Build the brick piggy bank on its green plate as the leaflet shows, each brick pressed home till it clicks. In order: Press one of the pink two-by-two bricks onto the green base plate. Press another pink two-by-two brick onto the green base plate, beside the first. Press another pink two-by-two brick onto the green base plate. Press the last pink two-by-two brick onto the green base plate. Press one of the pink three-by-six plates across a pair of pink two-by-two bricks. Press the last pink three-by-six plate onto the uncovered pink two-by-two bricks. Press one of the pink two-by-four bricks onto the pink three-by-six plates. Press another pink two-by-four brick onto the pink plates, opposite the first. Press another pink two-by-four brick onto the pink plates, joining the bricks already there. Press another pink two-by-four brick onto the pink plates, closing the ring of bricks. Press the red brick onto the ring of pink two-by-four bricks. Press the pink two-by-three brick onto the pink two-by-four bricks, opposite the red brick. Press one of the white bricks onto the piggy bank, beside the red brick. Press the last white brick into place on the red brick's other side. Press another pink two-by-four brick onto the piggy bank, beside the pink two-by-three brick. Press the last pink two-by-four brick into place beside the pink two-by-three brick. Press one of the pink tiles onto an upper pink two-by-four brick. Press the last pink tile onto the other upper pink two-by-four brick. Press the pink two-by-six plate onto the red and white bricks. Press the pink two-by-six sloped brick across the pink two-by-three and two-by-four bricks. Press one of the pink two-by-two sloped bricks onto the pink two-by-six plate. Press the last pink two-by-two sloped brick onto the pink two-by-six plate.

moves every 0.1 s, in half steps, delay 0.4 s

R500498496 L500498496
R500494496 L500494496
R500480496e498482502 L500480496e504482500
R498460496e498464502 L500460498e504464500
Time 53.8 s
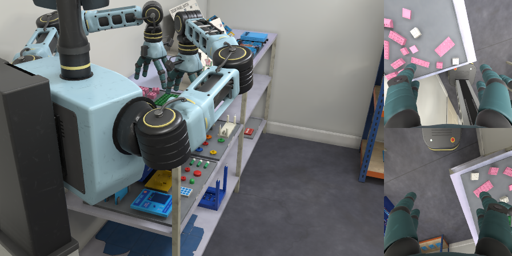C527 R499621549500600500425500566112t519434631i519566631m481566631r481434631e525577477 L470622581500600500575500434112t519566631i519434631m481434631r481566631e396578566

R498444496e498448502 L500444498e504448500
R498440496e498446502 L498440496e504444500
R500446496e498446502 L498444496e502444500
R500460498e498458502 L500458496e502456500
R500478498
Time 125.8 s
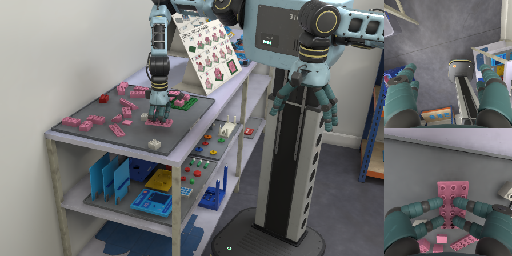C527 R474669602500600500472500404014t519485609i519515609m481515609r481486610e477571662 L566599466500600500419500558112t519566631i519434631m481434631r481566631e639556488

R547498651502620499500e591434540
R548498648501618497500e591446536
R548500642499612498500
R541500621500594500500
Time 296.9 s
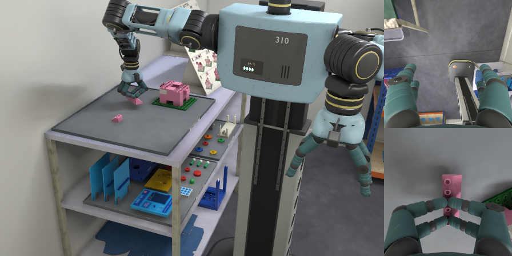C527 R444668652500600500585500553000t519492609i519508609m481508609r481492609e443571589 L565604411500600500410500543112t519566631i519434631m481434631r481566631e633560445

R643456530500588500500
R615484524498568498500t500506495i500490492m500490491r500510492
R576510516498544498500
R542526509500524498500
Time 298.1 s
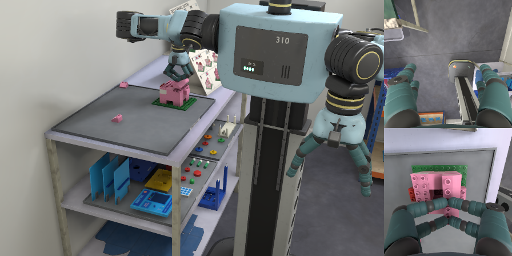C527 R489654662500600500592500460000t519492608i519508609m481508609r481492609e450581599 L565604411500600500410500543112t519566631i519434631m481434631r481566631e633560445

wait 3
R504502499497500494500
R506504499494500491500
R504506499494500491500
R504506499
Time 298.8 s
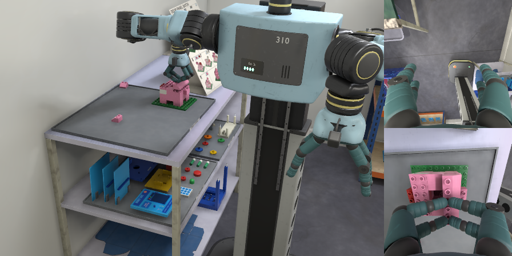C527 R489655662500600500592500460000t519492608i519508609m481508609r481492609e450581600 L565604411500600500410500543112t519566631i519434631m481434631r481566631e633560445

R500506500
R498506502
Ri500485486m500484485
R500504502
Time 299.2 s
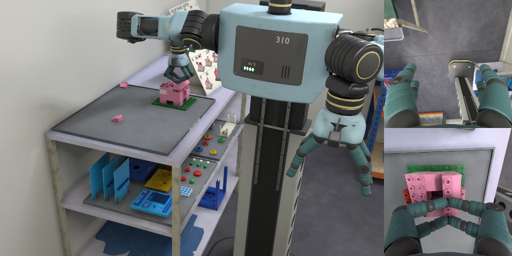C527 R490656661505600497592495460000t519492608i519508609m481508609r481492609e450581600 L565604411500600500410500543112t519566631i519434631m481434631r481566631e633560445

R502504500
R502506500
R502508500
R502510500
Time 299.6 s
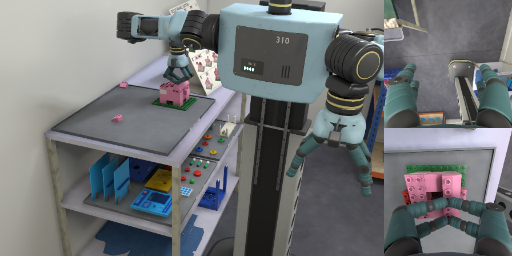C527 R489657662505600497592494460000t519492608i519508609m481508609r481492609e450582600 L565604411500600500410500543112t519566631i519434631m481434631r481566631e633560445

R502512500
hold
hold
hold
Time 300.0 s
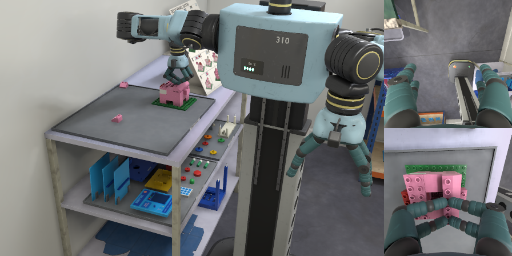C527 R489657662505600497592495460000t519492609i519508609m481508609r481492609e450582600 L565604411500600500410500543112t519566631i519434631m481434631r481566631e633560445

R502506502503500506500t500505497i500492494m500491493r500508494
R502504502506500509500t500501500i500500501m500500501r500501500
R502502502506500509500t500498500i500502500m500502500r500498500
Rt500495500i500505500m500505500r500495500
R505502505t500494500i500507500m500507500r500494500
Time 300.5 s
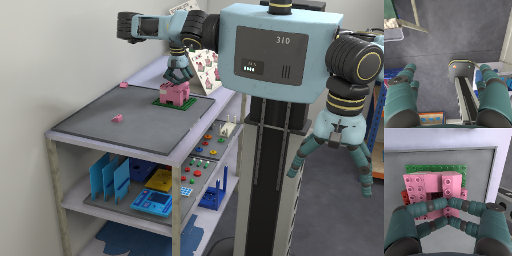C527 R489657662505600498592495460000t519492608i519508609m481508609r481492609e450582600 L565604410500600500410500543112t519566631i519434631m481434631r481566631e633560445

R506502511
R508506511i500503500m500503500
R508514509
R505518505
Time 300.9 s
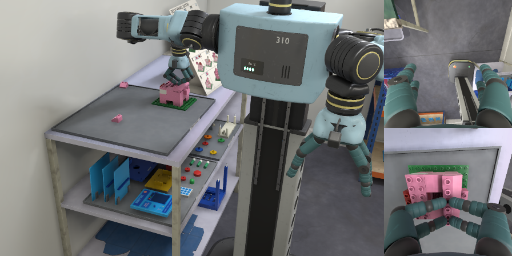C527 R489658662500600500592500460007t519488609i519511609m481511609r481488609e450582600 L565604411500600500410500543112t519566631i519434631m481434631r481566631e633560445

R504522501
R504528501
R504536501
R504540501t500500501i500501502m500501503
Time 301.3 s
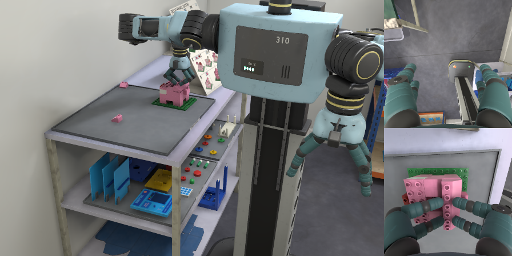C527 R490659663500600500592500460012t519486609i519514609m481514609r481486609e451583601 L565604411500600500410500543112t519566631i519434631m481434631r481566631e633560445

R504544501t500501500i500500502m500501502r500501500
Rt500502499i500498500m500498501r500504499
hold
hold
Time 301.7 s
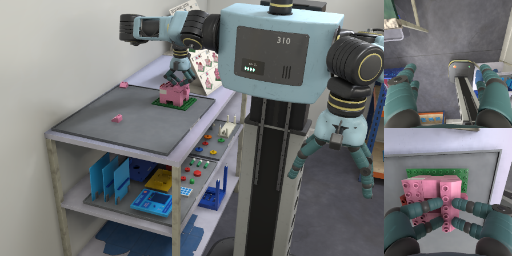C527 R491660663500600501592500461012t519485608i519513606m481513606r481485608e452584602 L566604410500600501410500543112t519566631i519434631m481434631r481566631e633560445

hold
R502518500t500501500i500499501m500499501r500502500
R502502500500500500500t500500501i500500501m500500501r500500501
R502492500t500498500i500502500m500502500r500498500
R502484500
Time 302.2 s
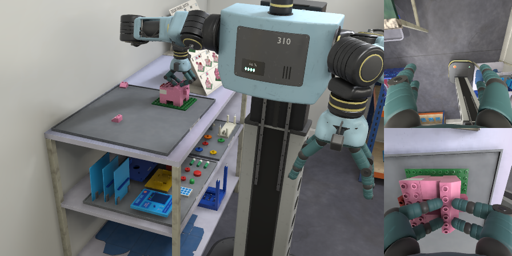C527 R491661663500600501592500461012t519485606i519513605m481513605r481485606e452585602 L566604410500600501410499543112t519566631i519434631m481434631r481566631e633560445

R504464499
R502450500i500502500m500502500
R502458500t500499501i500503502m500503502r500499502
Rt500499502i500503503m500503503
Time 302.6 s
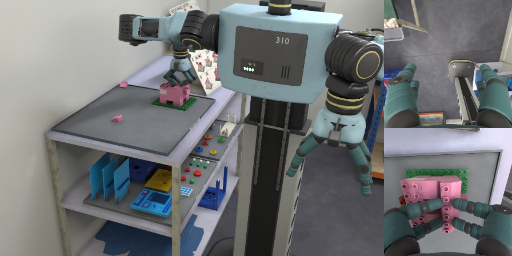C527 R491660663500600501592500461014t519484607i519514606m481514605r481484606e451584601 L565603411500600500410500543112t519566631i519434631m481434631r481566631e633560445

Ri500503503m500503503r500499502
Rt500499501
Rr500499501
Rm500501501
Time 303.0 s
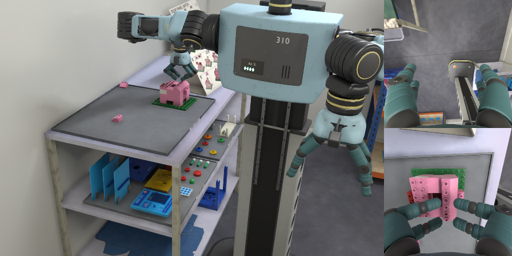C527 R491653663500600502592500461018t519482607i519516606m481516606r481482607e450581600 L565604411500600500410500543112t519566631i519434631m481434631r481566631e633560445

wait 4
Rt500498503i500502503m500502503r500498503
Rt500488513i500512513m500512513r500488513
Rt500473521i500529522m500529522r500471522
Rt500463519i500540520m500540520r500460520
Rt500465510i500536511m500536511r500464511
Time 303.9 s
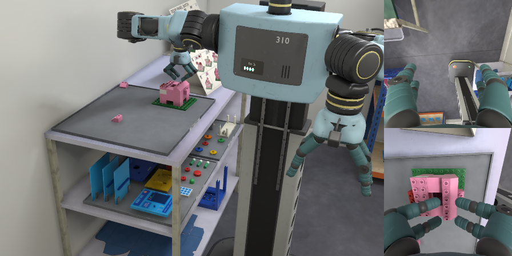C527 R491653663500600501592500461021t519481609i519519609m481519609r481481609e450581600 L565603411500600500410500543112t519566631i519434631m481434631r481566631e633560445

Ri500521503m500521503r500479503
Rt500490499i500512499m500511499r500489499
hold
hold
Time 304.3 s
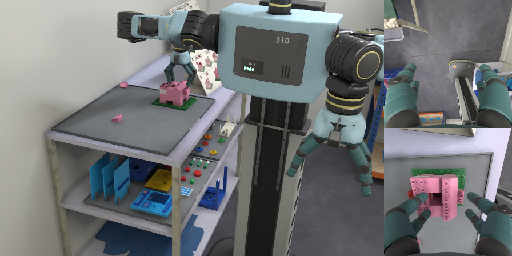C527 R491653663500600501592500461083t519450631i519549631m481549631r481451631e450581600 L565603411500600500410500543112t519566631i519434631m481434631r481566631e633560445

R489492492498508500500t500512500i500488500m500488500r500512500
R473484482498518500500m500488500
R443480463496536503500t500512500i500488500m500489500r500512500
R416484445496554503500t500511500i500489500m500490500r500510500
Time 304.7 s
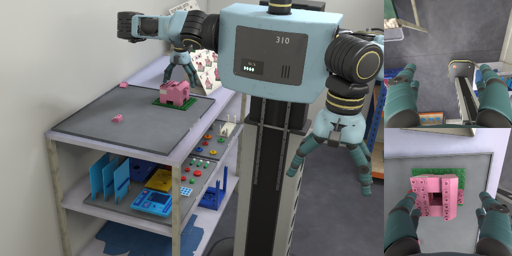C527 R491653663500600501592500461112t519434631i519566631m481565631r481435631e450581600 L565603411500600500410500543112t519566631i519434631m481434631r481566631e633560445

R389490425494570503500t500512500i500489500m500489500r500511500
R371494414493582505500t500512500i500489500m500489500r500511500
R364496409493590507500t500511500i500489500m500490500r500511500
R362498409493592507500t500512500i500489500m500489500r500511500
